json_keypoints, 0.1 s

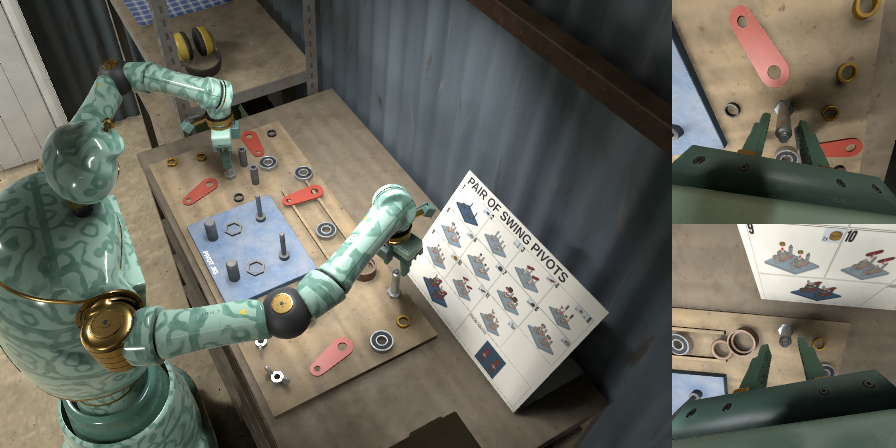R 685 -254 129, 13 5 -99, 34 -94 0, 38. L 477 284 82, 0 0 -100, 34 94 0, 38. Base. Camera 207 -960 1233, 28 59 -75, 90 -44 -1
{"right": {"points": [670.2, -260.0, 247.9, 675.4, -227.2, 129.0, 695.3, -281.7, 129.0]}, "left": {"points": [476.9, 284.6, 201.6, 486.4, 311.6, 81.5, 466.7, 257.2, 81.7]}, "base": [0.0, 0.0, 0.000]}

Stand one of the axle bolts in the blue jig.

{"right": {"points": [670.0, -259.9, 248.1, 675.2, -227.2, 129.2, 695.2, -281.7, 129.2]}, "left": {"points": [476.7, 285.1, 193.3, 486.5, 312.0, 73.2, 466.8, 257.5, 73.4]}, "base": [-0.1, 0.0, 0.000]}
